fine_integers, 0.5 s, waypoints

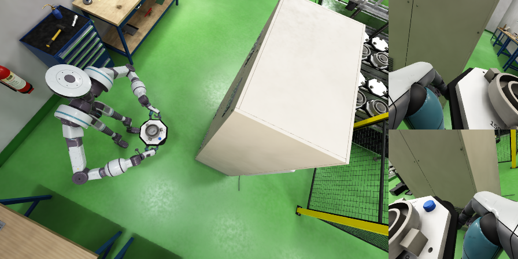R 621 -135 80, -21 74 -64, 97 21 -8, 42, tips 5 17 151, 20 105 155, 8 54 91. L 543 131 82, 24 -73 -64, -93 -37 7, 42, tips 6 -17 151, 20 -104 154, 8 -54 89. Base. Camera 976 -401 1769, 0 33 -95, 95 31 11
62080,-13530,8029,-15022,-17996,-6160,4204,530,1680,15106,1999,10450,15451,845,5398,9111,54304,13135,8223,20454,-13349,9016,4215,551,-1671,15109,2010,-10446,15405,840,-5406,8907,0,0,0

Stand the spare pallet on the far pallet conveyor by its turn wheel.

61530,-12165,9251,-14898,-18200,-6153,4267,2096,1461,15325,2101,10069,15424,848,5404,9058,54088,12359,9329,20347,-13518,9041,4273,2145,-1475,15310,2110,-10145,15405,839,-5402,9072,12158,9797,3003
